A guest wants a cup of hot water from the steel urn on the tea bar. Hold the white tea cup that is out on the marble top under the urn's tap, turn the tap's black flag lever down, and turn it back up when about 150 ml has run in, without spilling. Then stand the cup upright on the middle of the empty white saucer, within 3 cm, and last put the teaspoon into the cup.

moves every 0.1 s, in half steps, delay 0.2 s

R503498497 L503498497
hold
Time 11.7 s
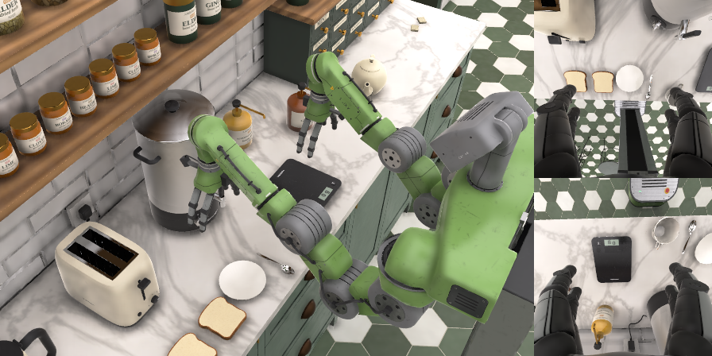C546 R535811592500600500446500416126t518426647i518574647m482574647r482426647e586776541 L464800513500600500554500584126t518574647i518426647m482426647r482574647e519764465

hold
R500498497 L501500496
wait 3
L503498497
hold
Lt500499500i500501500m500501500r500499500
R499496499503500503500t500506500i500494500m500494500r500506500 L508502500503500503500t500494500i500506500m500506500r500494500
R492490500504500507500t500512500i500489500m500489500r500511500 L517510503504500507500t500489500i500511500m500511500r500489500
R479482504507500513500t500511500i500489500m500489500r500511500 L534524509507500513500t500491503i500513504m500513504r500487504
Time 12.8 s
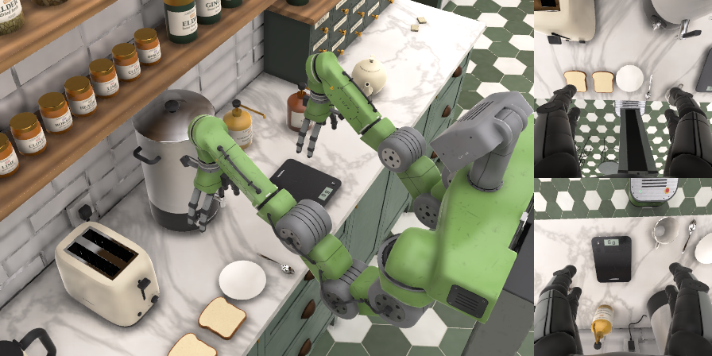C546 R535811593500600500446500416126t518426647i518573647m482573647r482427647e586776541 L464800513500600500554500584126t518573647i518427647m482427647r482573647e519764465

R467474510513500518500t500509499i500490499m500490499r500510499 L551536514511500517500t500501500i500500499m500500499r500500499
R459466513516500524500t500506500i500489500m500489500r500511500 L565548520516500524500t500501499i500501499m500501499r500499499
R452460514518500530500t500505500i500489500m500489500r500511500 L575556524517498528500i500499498m500499498r500501498
R446458517521500533500t500505500i500488500m500488500r500512500 L583564527518498530500t500497499i500501499m500501499r500499499
R442458518523498534500t500507500i500489497m500489497r500511497e484530510 L585566528520500531500t500487502i500518502m500518502r500482502e586604462
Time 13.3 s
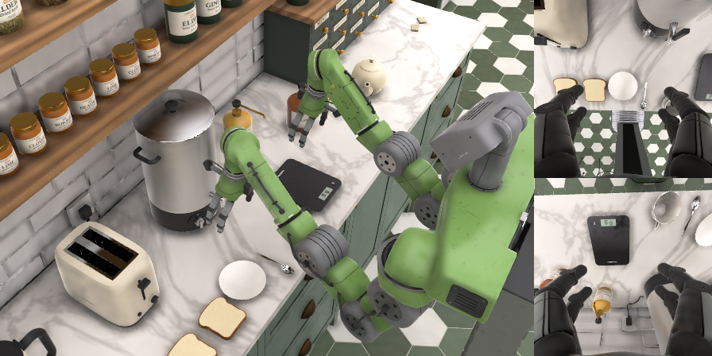C546 R526805596485598509446500416097t518442647i518555647m482555647r482445647e584781542 L475809518483598510554500584113t518566647i518437647m482437647r482563647e529782462

R441456520523498534500t500508499i500489492m500489492r500511492 L583566530520500531500t500499500i500501500m500501500r500499500
R439454518523500534500t500508500i500487486m500487486r500513486 L583564530521500533500t500502499i500496499m500496499r500504499
R442456518523500534500t500509497i500488487m500488487r500512487 L585568528521500533500
R446462517520500531500t500509493i500491492m500491492r500509492 L585568528521500533500
R456468513517500525500t500509490i500497497m500497497r500503497 L586566530521498533500
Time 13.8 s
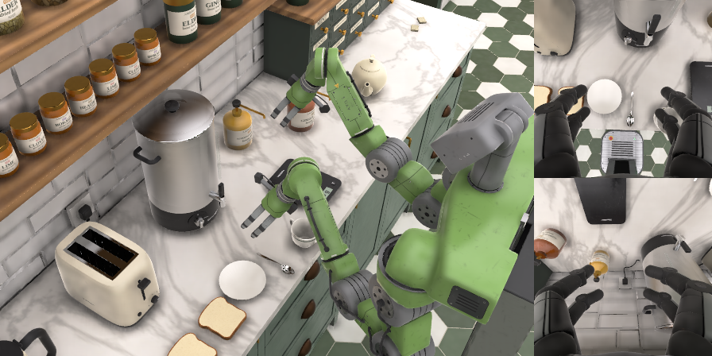C546 R510794602458587527447500415065t518454646i518535636m482535636r482465636e580789545 L496826527456586527553501585107t518562647i518440647m482440647r482560647e552810452

R469478508514500520500t500511487i500498499m500498499r500502499 L583566530521498533500
R482486504508500514500t500511493i500497499m500497499r500503499e492522506 L583568530523500531500e523530472
R493492501t500509501i500487495m500487495r500513495 L583568530521500533500
Rt500496503i500499500m500499500r500501500 L582566528523502534500
Rt500498497i500503501m500503501r500497501 L579566528521502533500
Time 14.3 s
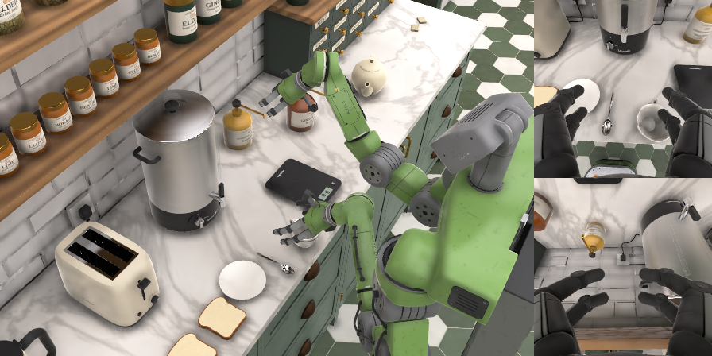C546 R500788605444575536447500415040t518471632i518527630m482527630r482473630e576795546 L518843536433563540552501586110t518563646i518437646m482437646r482563646e566827439

Rt500500495 L571558526518500527500
L557546520516500521500
Ri500495498m500495498r500505498 L540530514511500514500
Rt500501500i500501501m500501501r500499501 L521516507506502508500
L508506500503502503500
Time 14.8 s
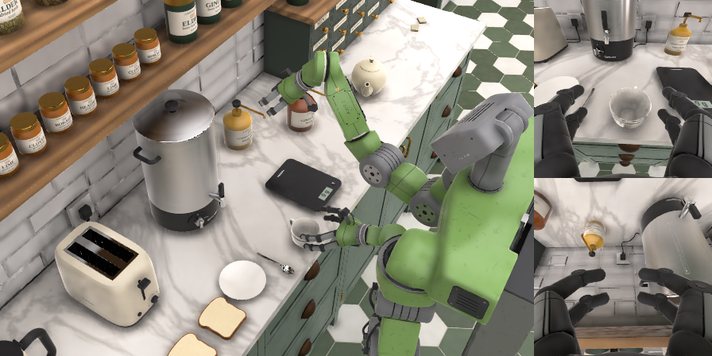C546 R500788606443574536447500415040t518471631i518527630m482527630r482473630e576796546 L535857543420537548552501586110t518563646i518437646m482437646r482563646e570835437

R500498494i500503501m500503501r500497501 L503502497
hold
hold
hold
hold
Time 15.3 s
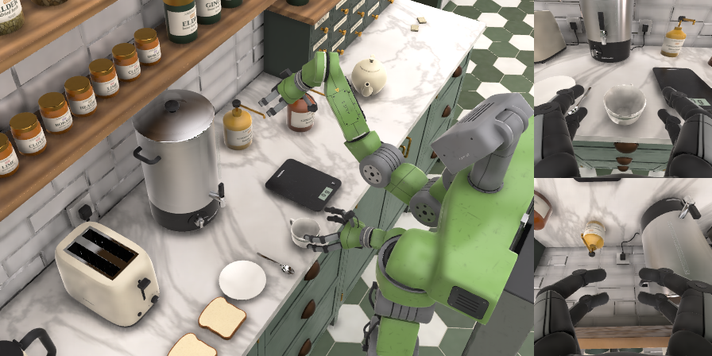C546 R500788605443574536447500415040t518472631i518528631m482528631r482472631e576796546 L537859544420534549552500585110t518563646i518437646m482437646r482563646e571835438

hold
R503496494 L500496494
hold
hold
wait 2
L499506499
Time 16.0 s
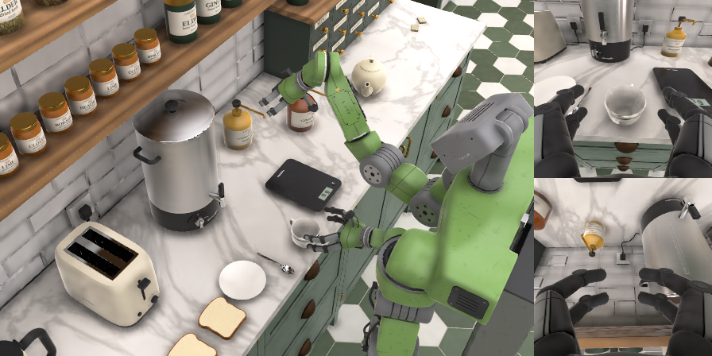C546 R501788605443574536447500415040t518472631i518528631m482528631r482472631e576796546 L537858544420535549552500585110t518563646i518437646m482437646r482563646e571835437

L494516503
L489528508
L486536514501498501500
L482544516
L479546516t500495500i500504500m500504500r500497500
L480540514t500493500i500506500m500506500r500494500
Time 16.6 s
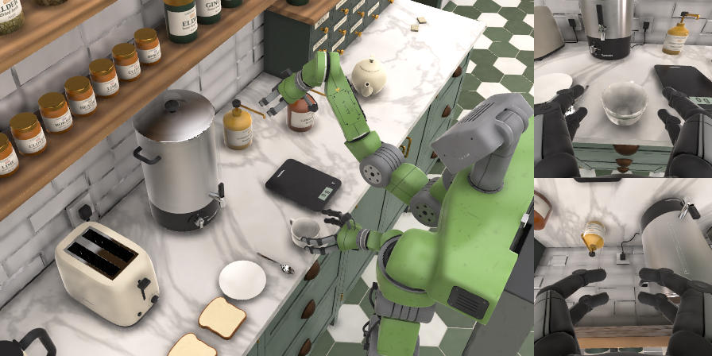C546 R501788605443574536447500415040t518472631i518528631m482528631r482472631e576796546 L535864546419534548552500586110t518563646i518437646m482437646r482563646e571836440

L483528511i500506500m500506500
L489518506t500497501i500506501m500506501r500494501
L493510501t500489501i500519501m500519501r500481501
Lt500499500i500501500m500501500r500499500
Lt500497500i500509500m500508500r500492500
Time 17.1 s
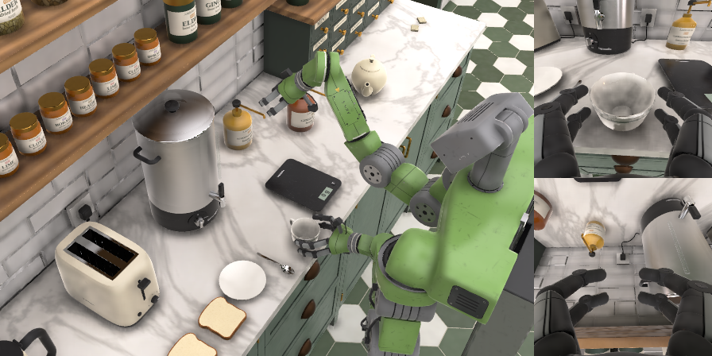C546 R501788605443574536447500415040t518472631i518528631m482528631r482472631e576796546 L530873550419534548551500586097t518556646i518444646m482444646r482557647e571837444

Lt500505499i500493499m500491499r500509499
Li500498500m500504500r500494500
Lr500496500
Li500499500m500509500r500490500
Lm500504500r500496500
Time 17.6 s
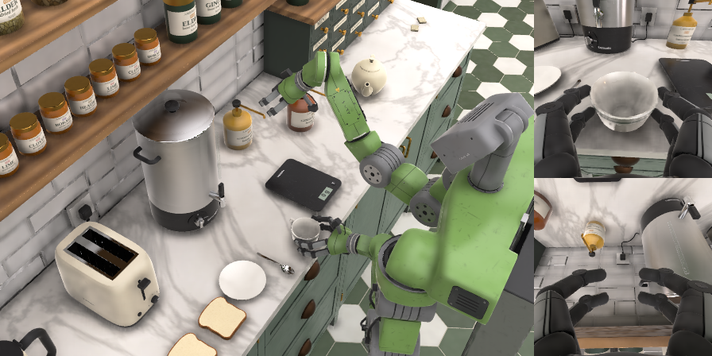C546 R501788605443574536447500415040t518472631i518528631m482528631r482472631e576796546 L530874550419534548551500586092t518556646i518447647m482449647r482551647e571837444

Lm500504500r500501500
Lt500488501i500510500m500509499r500491499
Lt500474499i500530498m500528495r500472495
Lt500464495i500546491m500543487r500455487
Lt500465494i500549488m500547484r500452484
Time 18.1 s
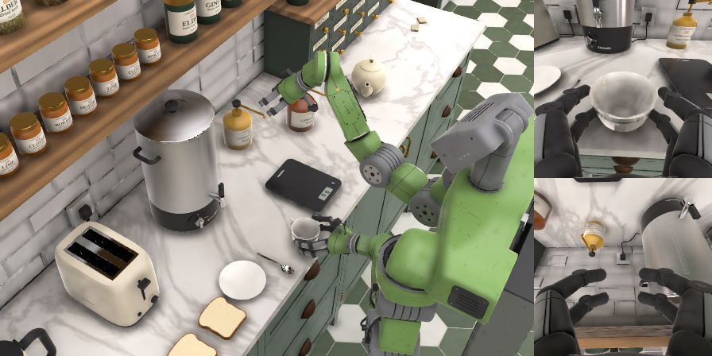C546 R501788605443574536447500415040t518472631i518528631m482528631r482472631e576796546 L530874550419534548551500586089t518554646i518449647m482457647r482544647e571837444

hold
L500492497m500547484
L500484497t500467494i500548488r500455485
L500476497t500468495m500546485
L500472497i500547489r500456486
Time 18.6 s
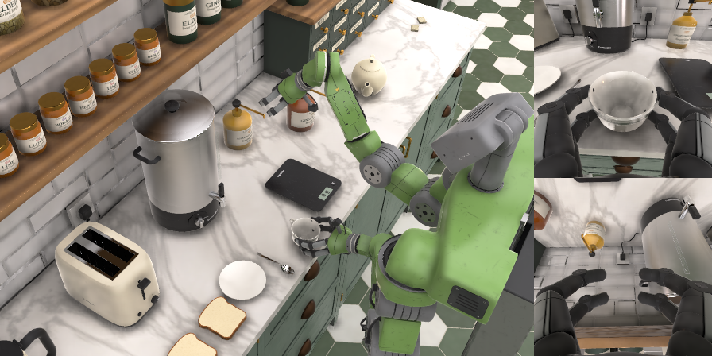C546 R501788605443574536447500415040t518472631i518528631m482528631r482472631e576796546 L530874550419534548552500586081t518548646i518451647m482458646r482541647e571837444

L500478497
hold
Lt500469495i500546489m500545486r500457486
L501496499
hold
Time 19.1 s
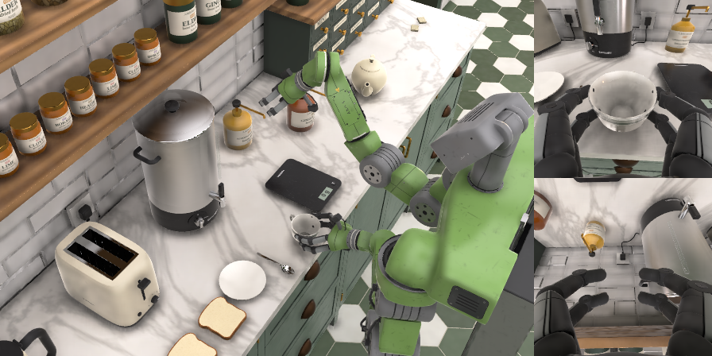C546 R501788605443574536447500415040t518472631i518528631m482528631r482472631e576796546 L529869550419534548551500586081t518548646i518451647m482458646r482541647e570836444

R497500492 L496496499
R493506482 L483498500500504500500
R483518469 L462498501500508500500
R473528456 L441498503500512500500
R465540442 L421498505500516500500
R458548432 L405498510501520501500
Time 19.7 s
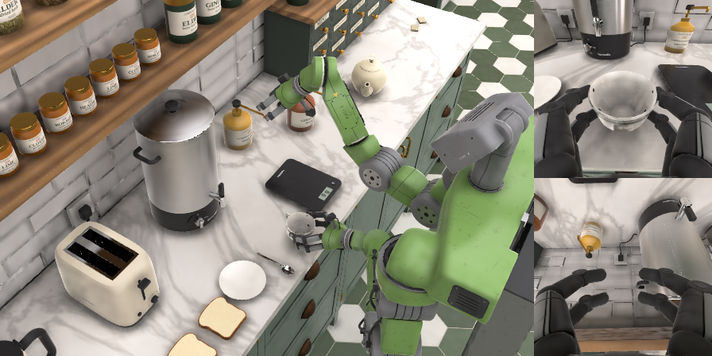C546 R498790601443574536447500415040t518472631i518528631m482528631r482472631e576797544 L524869551421534551555500584081t518548646i518451647m482458646r482541647e569837443

R453554425 L395498511501522501500
R453554425 L392500511500522500500
R453554425 L394498512500520500500
R453554425 L397498513500520500500
R455556426 L405498513500516500500
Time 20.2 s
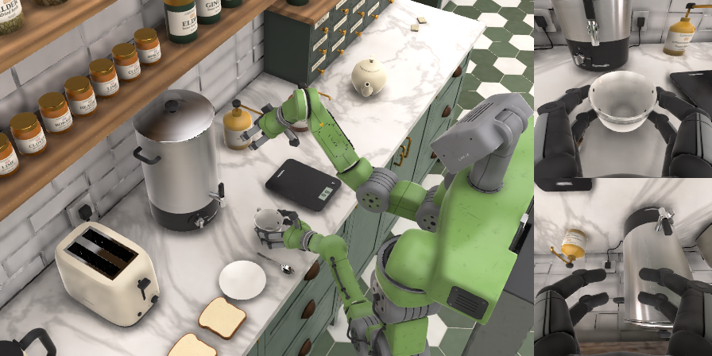C546 R486804584444574536446500416040t518472631i518528631m482528631r482472631e573806534 L498869555432534564569500573081t518548646i518451647m482458646r482541647e563837441

R455554426e496514479 L415500514501512501500e458484534
R455552435e492516466 L431502515503508500500
R459550450 L448504515
R462550470 L460502514500502500500
R463546491 L473502513
